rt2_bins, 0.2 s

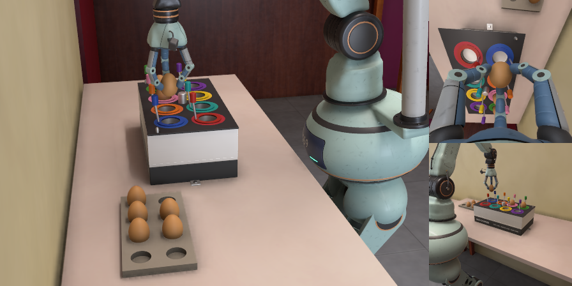R 449 -4 253, 0 0 -100, 89 -46 0, 38, tips 0 -26 147, 23 13 147, -24 13 147. Base. Camera 589 1263 655, -18 -90 -41, -98 20 -1

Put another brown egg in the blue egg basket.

0 127 124 103 128 128 128 214 128 128 128 128 128 128 128 128 128 128 128 128
